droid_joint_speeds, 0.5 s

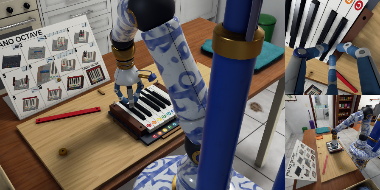R joints -25 23 -40 114 14 50 -110, 454 -71 104, -3 -6 -100, 2 100 -6, 22, tips 0 -19 147, 16 9 147, -16 9 147. Torso joints 478. Base. Camera -242 447 765, 62 -51 -59, -65 -76 -2

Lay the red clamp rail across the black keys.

[0.00, 0.00, 0.00, 0.00, 0.00, 0.00, 0.00, 0.00, 0.000, -0.115, -0.003, 0.102, 0.059, -0.003, -0.101, 0.059, -0.003, 0.000, 0.000, 0.000, 0.000]
